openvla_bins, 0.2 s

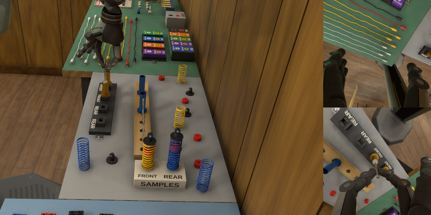R -178 -138 1061, -20 80 56, -84 -43 33, 1, tips 0 -11 145, 23 92 138, 0 8 146, -23 92 138. L -250 -452 1313, -8 83 55, 37 54 -76, 126, tips 0 76 145, 23 -74 147, 0 -74 147, -23 -74 147. Base. Camera 1451, 8 -83 -55

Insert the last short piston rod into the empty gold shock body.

128 128 129 128 128 128 0 128 128 128 128 128 128 128 128 128 128 128 128 128 128 128 128 128 128 255 128 128 128 128 128 128 128 128 128 128 128 128 128 128 128
